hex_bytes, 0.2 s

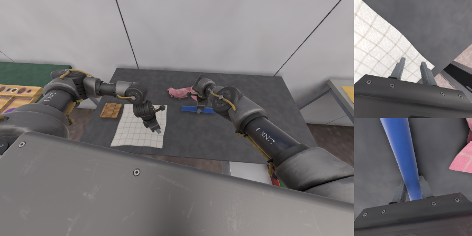R 156 709 480, 0 100 0, 10 0 99, 32. L -117 651 302, 17 99 -2, 44 -9 -89, 40. Base. Head 12 60. Camera 1523, 0 87 50, 100 0 0

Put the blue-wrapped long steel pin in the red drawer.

7F97FB7F2800800800CC3800800800800800800A1F800800800800800
